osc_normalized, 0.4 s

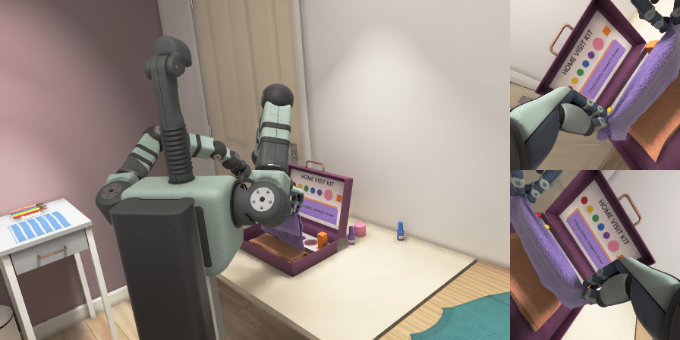R 480 -181 185, 0 0 -100, 90 -44 0, 2, tips 11 28 105, 21 41 105, 5 44 106, -9 36 47. L 594 -32 185, 0 -1 -100, -69 72 -1, 0, tips 14 -29 105, 21 -42 105, 5 -39 105, -9 -36 47. Base. Camera -881 -502 798, 91 29 -30, 27 -96 -11

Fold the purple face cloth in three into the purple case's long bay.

[-0.155, 0.117, -0.218, 0.000, 0.000, 0.000, 1.00, 0.000, 0.000, 0.000, 0.000, 0.000, 0.000, 0.000, 0.000, 0.000, 0.000, 0.000, 0.000, -0.155, 0.114, -0.220, 0.001, 0.006, 0.007, 1.00, 0.000, 0.000, 0.000, 0.000, 0.000, 0.000, 0.000, 0.000, 0.000, 0.000, 0.000, 0.000, 0.000, 0.000, 0.000]
